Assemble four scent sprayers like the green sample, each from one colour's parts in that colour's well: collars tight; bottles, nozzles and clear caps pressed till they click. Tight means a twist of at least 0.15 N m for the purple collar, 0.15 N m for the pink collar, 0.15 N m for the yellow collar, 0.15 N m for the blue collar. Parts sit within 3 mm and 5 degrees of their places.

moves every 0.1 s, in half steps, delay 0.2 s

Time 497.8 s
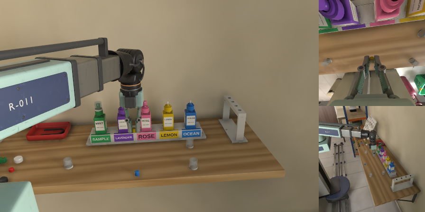C524 R481604447500600500600500492013e470546423

R588438590500584500500
R588438590500584500500
R584442586500582500500
R571462571500568500500
R551484551500548500500
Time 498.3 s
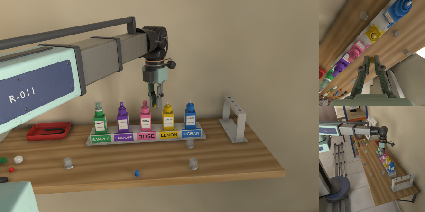C524 R502589468500600499572500431013e491533446

R527500529500528500500
R514504514500514498500
R506502504502506498500
R502500502
hold
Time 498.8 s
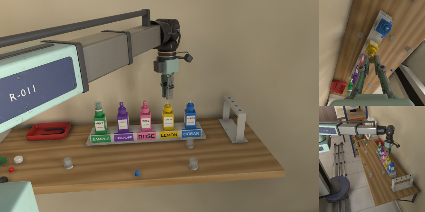C524 R509587475500600499554499416013e497531454

hold
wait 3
R500512498500500502500
R500522498
R500528498
R500524500
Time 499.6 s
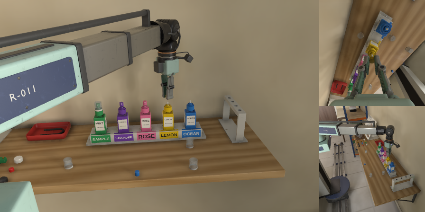C524 R509588475500600500554500416013e497531453

hold
R500510500
hold
R500508500
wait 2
R500516500
R500524502
R500530502
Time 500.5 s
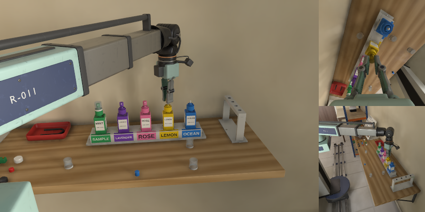C524 R509591475499600500554501416013e498534453

R500534502498500500500
R500534502
hold
R500520502
R500514500
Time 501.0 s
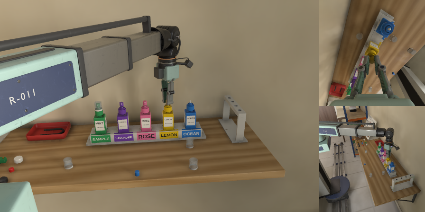C524 R509593475500600500554500416013e498536453

R500508500
R500504500
R500502500
hold
hold
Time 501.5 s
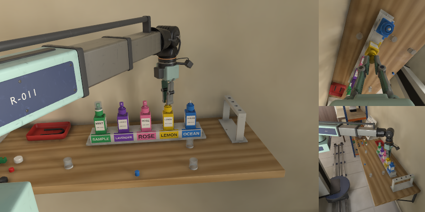C524 R509593475500600500554500416013e497536453

R500502500500500500512
hold
hold
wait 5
R498470498
R496444492
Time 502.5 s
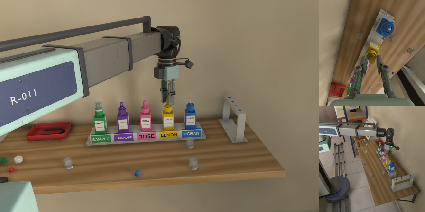C524 R509593475500600500554500416025e497536453

R481432460
R466442423500500500503
R452462393500500500503
R446478381
R442490377
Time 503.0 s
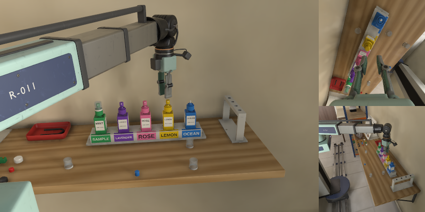C524 R505583468500600500554500416028e495528448

R442500377
R444512377
R446530383
R450556393
R456580407
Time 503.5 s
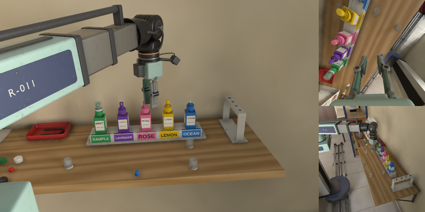C524 R492582439500600500554500416028e480527417

R465602425
R473616439498500500503
R479624452
R481622460
R485604468
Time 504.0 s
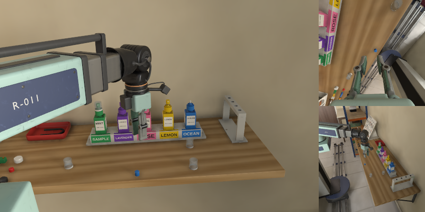C524 R485601424500600500554500416028e474540403

R488582476
R494552486
R496530492
hold
hold
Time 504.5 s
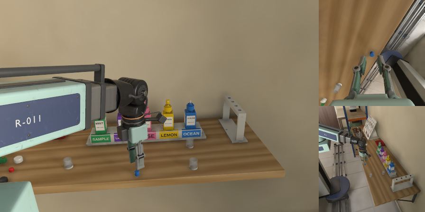C524 R483620418500600499554500416031e471558397

R500500500
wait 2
R500516500
R500530500
R500540500
R500538500
R500528500
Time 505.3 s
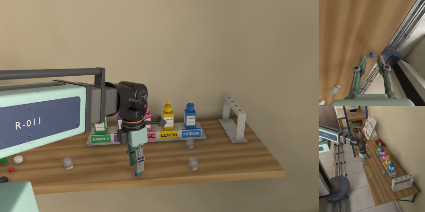C524 R482624418500600499554500416031e471561397

hold
hold
hold
R500500500502500500469
hold
hold
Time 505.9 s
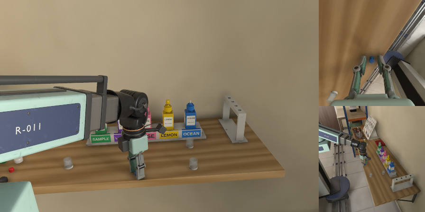C524 R483628418500600499554500416031e471564397

hold
hold
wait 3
R500470500
R502438502
R508402510500494500500
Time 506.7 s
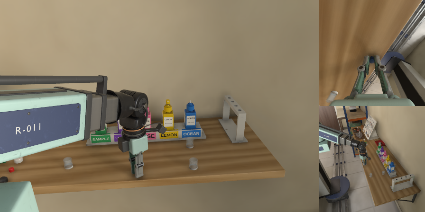C524 R483628418500600500554500416013e471564397

R516386520498488500500
R525376531498480500500
R531374539500476500500
R539376547500472500500
R545382557500466500500
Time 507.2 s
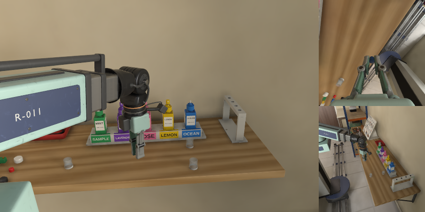C524 R485609420500600500558500419013e472549399

R557398571500458500500
R566416583500450500500
R576440594500442500500
R584462602500436500500
R586480608500434500500
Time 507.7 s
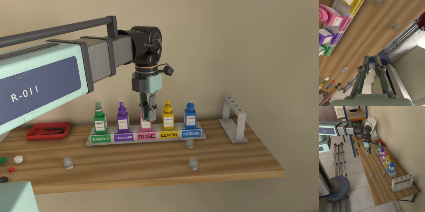C524 R496584435500600500580500440013e485528416

R588492610500434500500
R588500610500434500500
R588506608500434498500
R588514606502434498500
R582520602502436500500
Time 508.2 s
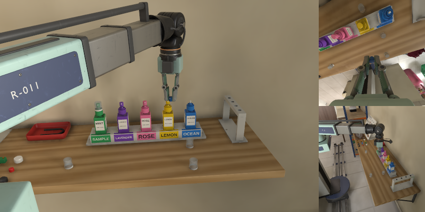C524 R515581458499600499599500484013e503525439

R564528581502448500500
R545532557500464500500
R523526530500480498500
R512516514
R504508506
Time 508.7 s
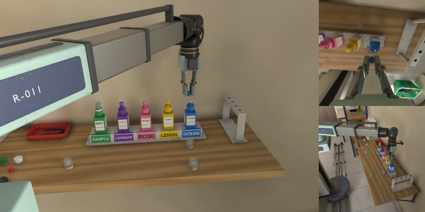C524 R529586475500600500597500523013e516530455

hold
hold
hold
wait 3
R500510500
R500522500498500500500
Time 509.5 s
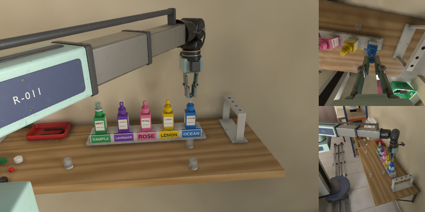C524 R530587477500600500597500525013e516531456

R500528500
R500524500
R500514500
hold
hold
